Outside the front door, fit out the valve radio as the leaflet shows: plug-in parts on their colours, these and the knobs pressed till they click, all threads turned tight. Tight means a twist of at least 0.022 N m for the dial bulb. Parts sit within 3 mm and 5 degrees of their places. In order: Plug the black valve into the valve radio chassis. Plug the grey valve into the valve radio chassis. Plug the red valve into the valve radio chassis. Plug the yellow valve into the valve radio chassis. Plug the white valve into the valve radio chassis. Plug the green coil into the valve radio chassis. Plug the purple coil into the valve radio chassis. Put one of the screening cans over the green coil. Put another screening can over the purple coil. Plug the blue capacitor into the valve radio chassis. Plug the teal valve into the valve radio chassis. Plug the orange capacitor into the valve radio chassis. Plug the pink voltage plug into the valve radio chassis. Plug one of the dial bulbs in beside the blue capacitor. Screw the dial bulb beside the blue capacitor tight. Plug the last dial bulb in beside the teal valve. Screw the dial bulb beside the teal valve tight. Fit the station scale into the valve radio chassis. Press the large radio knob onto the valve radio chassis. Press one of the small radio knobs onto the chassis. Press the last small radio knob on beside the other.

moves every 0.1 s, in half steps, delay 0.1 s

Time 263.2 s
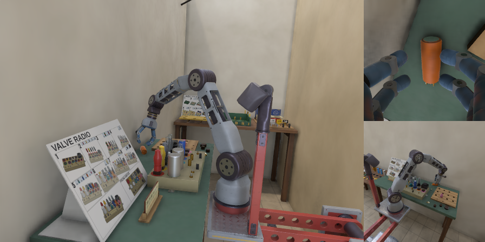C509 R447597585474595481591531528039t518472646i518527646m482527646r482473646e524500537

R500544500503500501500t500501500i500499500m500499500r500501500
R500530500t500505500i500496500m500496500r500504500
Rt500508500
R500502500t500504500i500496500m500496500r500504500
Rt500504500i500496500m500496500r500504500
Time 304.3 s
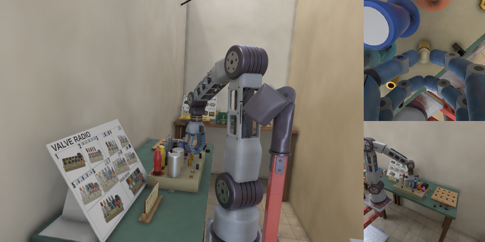C509 R519585520500600500588501547011t518486646i518514646m482505643r482493643e552485440

R500500500500510500500t500499500m500501500r500499500
R503500501500490500500i500501500m500501500
R506500504500448500500t500499500m500501500r500499500
R511500508500406500500t500498499i500503500m500503500r500497500
R513500514500384500500t500497499
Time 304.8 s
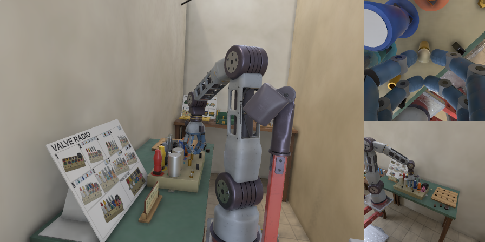C509 R520585521500600500571500570016t518484646i518516646m482507643r482491643e552485441

R510500517500378500500t500499500r500498500
R506500517500378500500t500499501m500506502r500495502
R502500519501378502500t500499501m500508503r500494503
R498500519501378502500i500501501m500508503r500493503
R494500516502386499500t500501500i500500501m500503502r500498502
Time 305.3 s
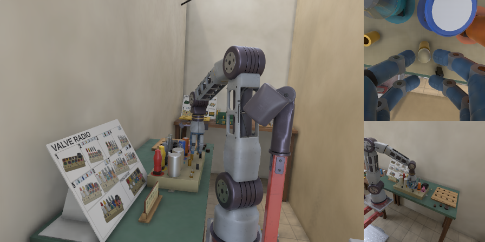C509 R521585526499600500472500596020t518482646i518518646m482515645r482484646e551485444

R494500511502418499500t500505500i500496500m500498501r500503501
R496500506500456500500i500495500
R498500501500488500500t500505500i500494500m500496500r500504500
R501500497500510500500t500502499i500496498m500496498r500504498
R505500491500554500500t500506497i500490496m500491496r500510496
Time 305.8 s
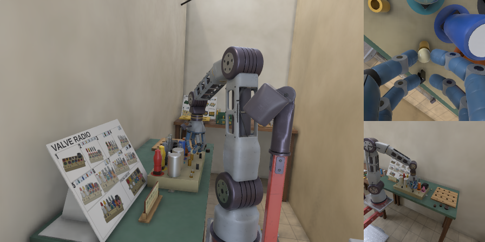C509 R520585527500600500440500580013t518486647i518515647m482513646r482487646e550485446

R507502486500596500500t500510495i500484492m500486493r500515493
R505500482500618500500m500488495
R500500482500622500500t500510496i500484493r500509496
R496500482498622501500
R494498483498622501500m500492497
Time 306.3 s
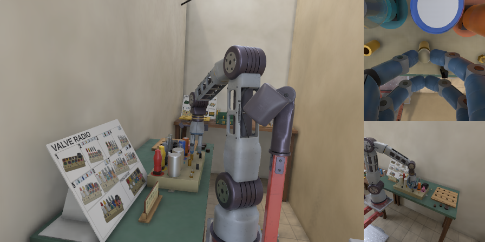C509 R521585523500600500532500595011t518487646i518514646m482506643r482494643e552485442

R491498485500624500500
R488498488499616498500t500508497i500488495m500494497r500506497
R490500493500580500500t500503499i500496499m500498499r500502499
R494500496500540500500t500500499i500501500m500501500r500499500
R499498498500510500500t500499500
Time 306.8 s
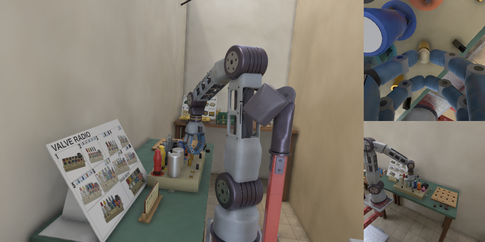C509 R519585520500600500590500543012t518486646i518514646m482507643r482493644e552485440

R503500501500490500500i500501500m500501500r500499500
R507500506500448500500t500499500i500501500m500501500
R511500510500406500500t500498500i500503500m500503500r500497500
R513500514500382500500t500497500m500503500
R509500515501378502500
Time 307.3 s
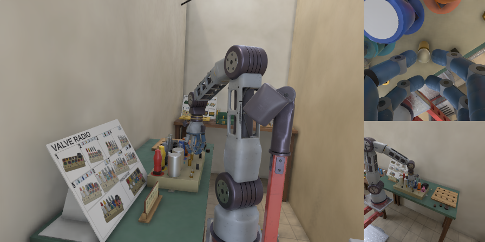C509 R521585522500600500555500584018t518483646i518517646m482510644r482491644e552485441

R506500517501378502500m500505501r500494501
R502500519500380500500i500501500m500507502r500493502
R498500519502380499500m500507502r500493502
R494500516500384500500t500501500i500499500m500503502r500498502
R494500511500418500500t500504500i500496500m500498501r500502501
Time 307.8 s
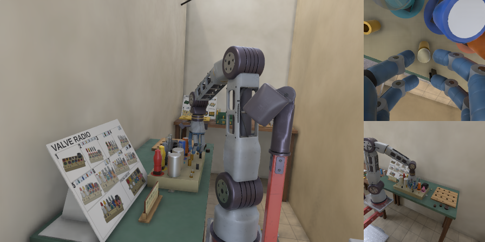C509 R521585526500600500454500589021t518482646i518518646m482517646r482483646e551485445

R496500506500458500500m500497501
Rt500504500i500496500m500496500r500504500
R501500497500510500500t500501500i500499500m500499500r500501500
R505500491500554500500t500504498i500493497m500494497r500507497
R507500486500596500500t500508497i500487495m500488495r500512495
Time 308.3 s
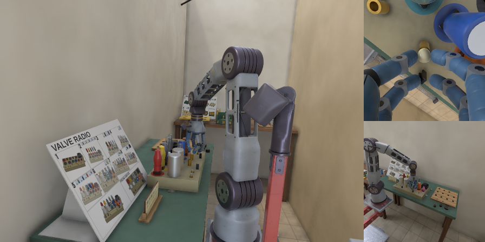C509 R521585526500600500450500587013t518486646i518515646m482513646r482488646e550485445

R505500482500618500500t500510495i500484493m500486493r500515493
R500500482500622500500t500509496m500490496r500510496
R496500482500622500500t500510496i500484494m500492497r500508497
R492500482500622500500m500492497
R491500485498622501500i500485494
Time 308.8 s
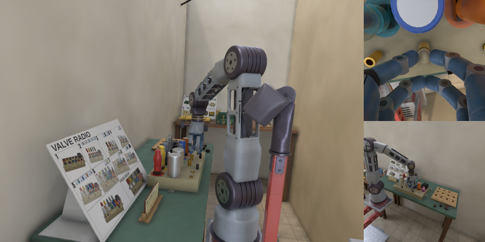C509 R521585522500600500551500586011t518487646i518514646m482506643r482495643e552485441

R488500488498616501500t500508497i500488495m500494497r500506497
R490500493500580500500t500503499i500496499m500498499r500502499
R494500496500540500500t500500499i500501500m500501500r500499500
R499500498500510500500t500499500
R503500501500490500500i500501500m500501500r500499500
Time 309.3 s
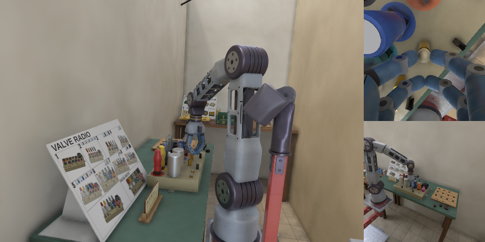C509 R519585520500600500591500542014t518485646i518515646m482508644r482493644e552485440

R507500506500446500500t500499500m500501500r500499500
R511500510500406500500t500497500i500503500m500503500r500497500
R513500514500384500500
R509500515500380500500m500504501r500496501
R506500517500378500500i500502500m500506502r500492502
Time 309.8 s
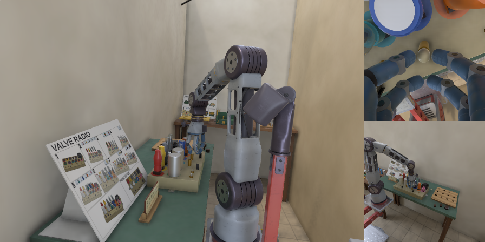C509 R521585523500600500536500593020t518482646i518518646m482511644r482490644e552485442

R502500519500378500500t500499500m500507502r500492502
R498500519500378500500m500506502r500493502
R494500516500386500500m500504501
R496500511501426502500r500497501
R497500504501470502500
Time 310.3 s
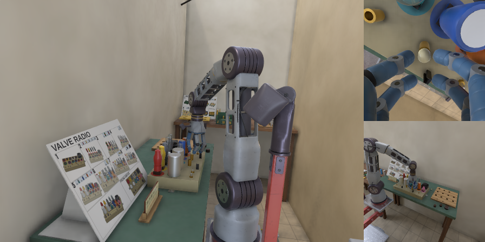C509 R521585527500600500444500583022t518481646i518519646m482518646r482482647e550485446

Rm500501500
hold
Ri500499501m500499501r500502500
R501500502500492500500t500504501i500496501m500496501r500505500
R499500503500486500500i500495500
R500500500500492500500t500504501i500494500m500494500r500505500
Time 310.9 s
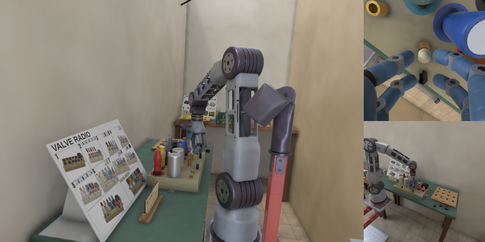C509 R520585527499600500440500580018t518483647i518517647m482517647r482483647e550485446

R501500497500510500500t500501499i500497499m500497499r500502499
R505500491499554498500t500505498i500492497m500492497r500507497
R505500487499596498500t500509496i500485494m500487494r500513495
R505500482500618500500t500511495i500482492m500485493r500515493
R502500481500622500500r500511495
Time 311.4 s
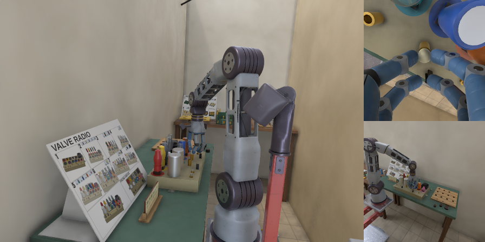C509 R521585525500600500479500598011t518486646i518514647m482506644r482493644e551485444

R498500481500622500500t500511496i500482492m500491496r500509496
R492500484500622500500
R491500485500622500500
R488500488500616500500t500508497i500487495m500493497r500507497
R489500492500582500500t500503499i500496499m500498499r500502499
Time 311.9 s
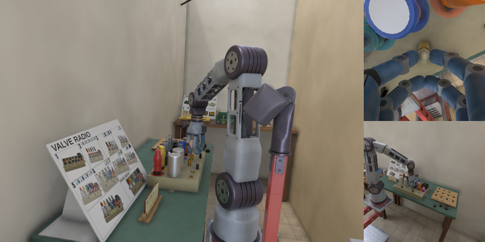C509 R520585521500600500576500565010t518486646i518513646m482506643r482494643e552485440

R494500496498540501500t500500499i500501500m500501500r500499500
R500500500498510501500t500499500
R503500501500488500500i500501500m500501500r500499500
R507500506500446500500t500499500m500501500
R511500508500406500500t500497500i500503500m500503500r500497500
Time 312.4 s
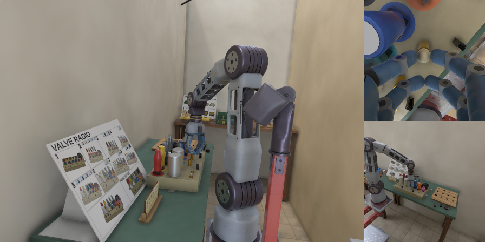C509 R519585520500600500587500549014t518485646i518515647m482508644r482492644e552485441

R513500514500384500500t500496500i500504500m500503500r500497500
R509498515502380499500m500505501r500495501
R507500519500378500500t500499500m500507502r500493502
R502500519501378502500m500507502r500493502
R498502519501378502500m500506502r500494502
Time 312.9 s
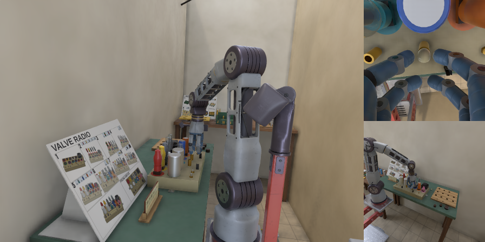C509 R521585524500600500504500600022t518481646i518519647m482514645r482486645e551485444

R494500516500386500500t500501500i500497499m500501501r500499501
R494500511500418500500t500505500i500494500m500497501r500503501
R496500506500456500500
R498500501500488500500t500505500i500495500m500496500r500504500
R501500497500510500500t500501500i500497499m500497499r500503499
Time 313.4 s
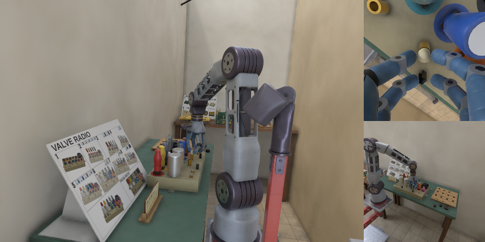C509 R520585527500600500438500578014t518485647i518515647m482514647r482486647e550485446

R504500494500546500500t500505498i500491496m500492497r500508497
R506500489500578500500t500509496i500485493m500487494r500513494
R506500484500596500500t500510495i500484493m500487494r500513494
R503500483500600500500t500511495i500483493m500489495r500511495
R500500485499602498500m500491496r500509496
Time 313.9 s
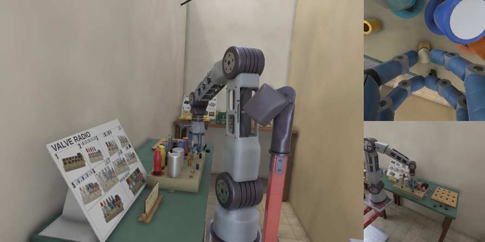C509 R521585525499600500489500599011t518487646i518514646m482506643r482494643e551485443

R497498484499602498500
R493498485500602500500
R491500486500600500500
R489500490500600500500
R489500492500594500500
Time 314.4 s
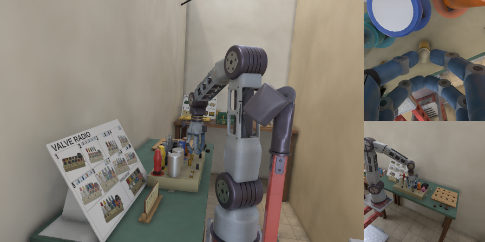C509 R520585521500600500570500571010t517487646i518513646m482506643r482494643e552485441

R491500495500562500500
R496500500500526500500
hold
hold
R500498500t501508497i499488495m500493497r500507497
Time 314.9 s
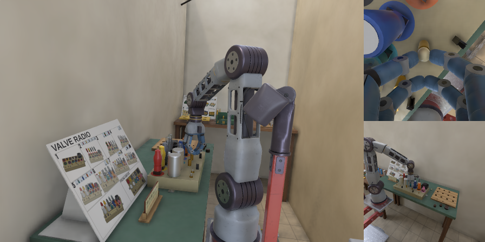C509 R519585520500600500591500541010t517487646i518513646m482506643r482494643e552485440

R500498500500500500500t500503499i500496498m500498499r500502499
Rt500499500i500501500m500501500r500499500
R500496500
R500478500t500499500m500501500r500499500
R501454502i500501500m500501500r500499500
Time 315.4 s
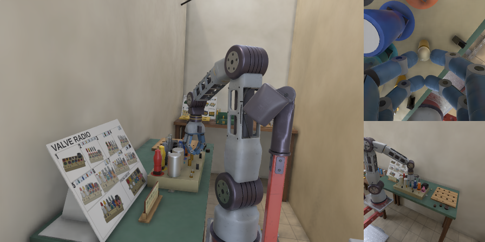C509 R519584520500600500591500541013t517485646i518515646m482507644r482493644e552485440

R498424505500494500500t500497500i500503500m500505501r500495501
R494404511500486500500t501496500i500504500m500509502r500491502
R486408526500482500500i500504500m500509502r500491502
R476428544498480501500m500507502r500493502
R462464566498476501500m500504501r500496501
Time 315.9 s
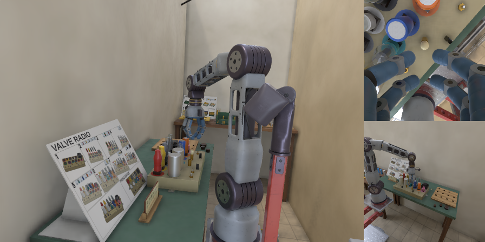C509 R516563525500600500586500551021t518481646i518519646m482516646r482483646e552485439

R453492584500474500500m500503501r500497501
R444516597500470500500
R435528603500466500500
R429536604500464500500
R428538602501464502500t501499501
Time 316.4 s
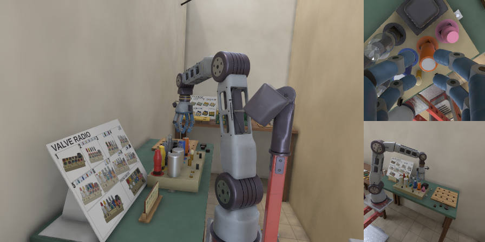C509 R501566549501600499569500573022t518481646i518519646m482519647r482481647e540490465

R427538600501464502500
R426540596503464501500
R426542587503466501500
R433544573503470501500
R445552552501474502500
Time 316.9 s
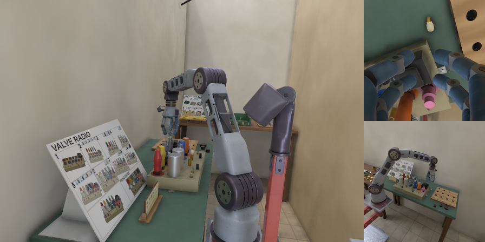C509 R483576572501600499544500590023t519480647i518519646m482519647r482481647e526504489

R462562531501478502500
R476580515501480502500
R485594507503480501500
R493586503502484499500
R498562501500488500500
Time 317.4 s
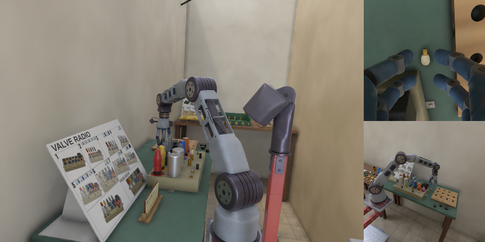C509 R476596576500600500527500596023t519480647i518519646m482519647r482481647e521511497

R500534500
R500512500501498502500
hold
hold
R500512500
